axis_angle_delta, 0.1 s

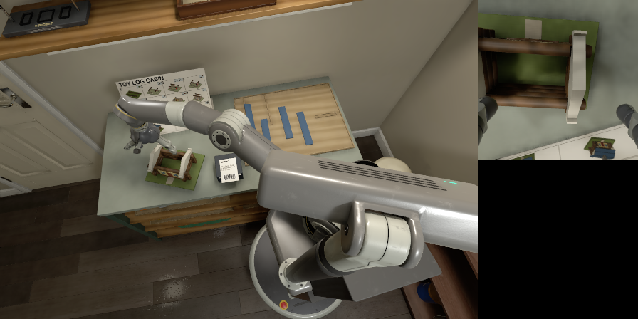R 587 541 165, 1 2 -100, 47 88 3, 138, tips 0 -82 177, 30 125 157, 0 79 178, -30 124 158. Base. Camera -70 266 1137, 45 -6 -89, -27 -96 -7

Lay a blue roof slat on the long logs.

position: -0.1 -4.7 -0.7; rotation: -0.01 0.01 1.00 1.0; gripper: 12.1; thumb: 0.0 0.8 -0.1; index: 0.0 0.1 -0.1; middle: 0.0 -1.1 0.0; ring: 0.0 0.1 -0.1
base: 0.0 0.0 0.0
